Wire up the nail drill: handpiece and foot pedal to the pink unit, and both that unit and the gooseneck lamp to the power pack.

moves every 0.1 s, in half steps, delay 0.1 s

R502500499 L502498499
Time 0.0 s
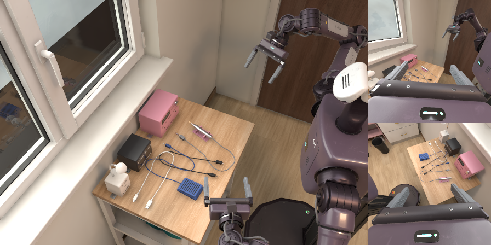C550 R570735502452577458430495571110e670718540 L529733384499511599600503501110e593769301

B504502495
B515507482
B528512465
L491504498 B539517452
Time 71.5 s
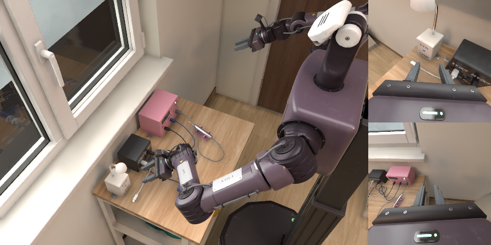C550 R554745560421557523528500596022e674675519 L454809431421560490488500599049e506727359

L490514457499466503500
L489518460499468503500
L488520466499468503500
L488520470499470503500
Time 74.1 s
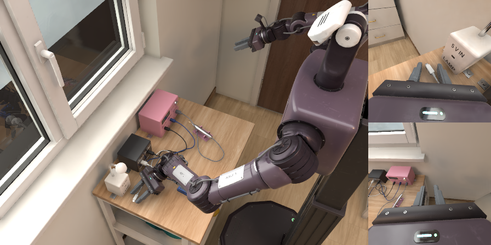C550 R554745560421557524528500596022e674675519 L445826415430556457448500585039e514740373

hold
hold
hold
hold
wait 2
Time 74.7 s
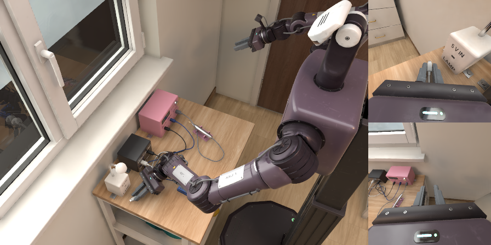C550 R554745560421557523528500596022e674675519 L445825415430556457448500585013e514740373

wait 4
L501492497
L501484497502502499500
L499476498502506499500
L499474498500512500500
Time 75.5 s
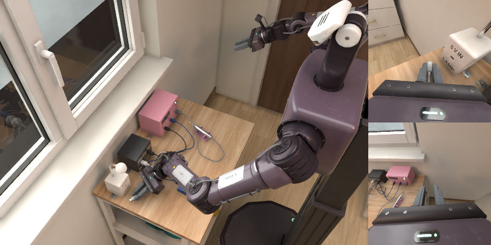C550 R554745560421557523528500596022e674675519 L445824415430557458449500586013e514739371

L498478501500520500500
L497484504500528500500
L497490504500532500500
L499492503501534502500
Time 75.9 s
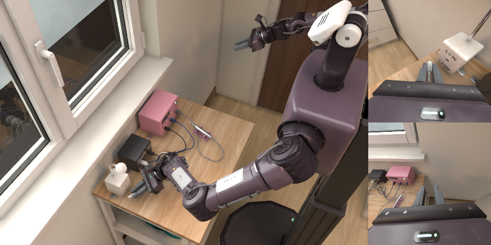C550 R554745560421557523528500596022e674675519 L445819416424557469462500592013e510735364

L500492504501534502500
L502492504500534500500
L502492504500534500500
L504492503500534500500
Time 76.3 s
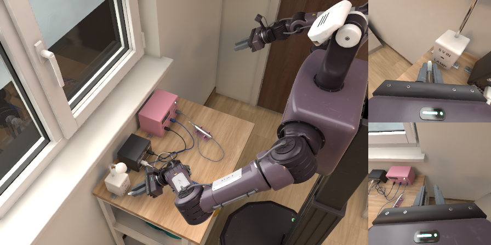C550 R554745560421557524528500596022e674675519 L444818417418557489487500599013e505726358

L504492503502534499500
L504492503502534499500
L502492504500532500500e493474483
L499494503500532500500e499486478
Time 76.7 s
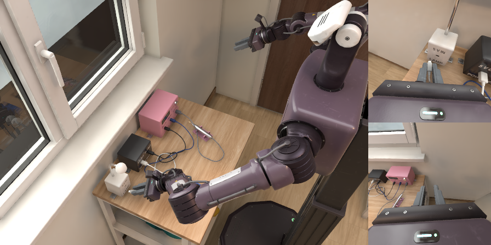C550 R554745560421557523528500596022e674675519 L445816418419557511514500599013e501716354

L500496504500534500500e503492476
L498496505500532500500e505496477
L494498506500524500500
L491498505500516500500e504502491
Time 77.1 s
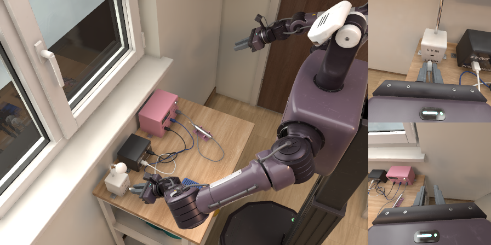C550 R554745560421557523528500596022e674675519 L445816420424557530537500593013e501714349

L492498507503508501500e506508494
L495500503e505510497
L498500501500500500500
hold
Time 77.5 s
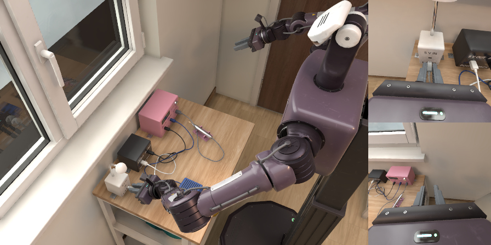C550 R554745560421557524528500596022e674675519 L443816421426557537544499590013e502715347

L501496497
hold
hold
hold
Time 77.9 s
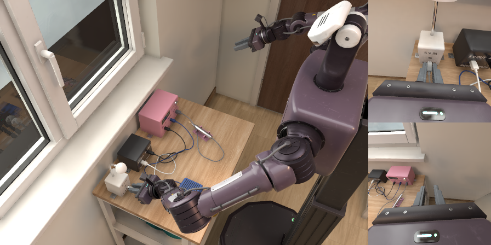C550 R554745560421557524528500596022e674675519 L443816421426557536544500590013e502715347

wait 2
L498498501
L495498503
L492498502
L492498502
L492498502
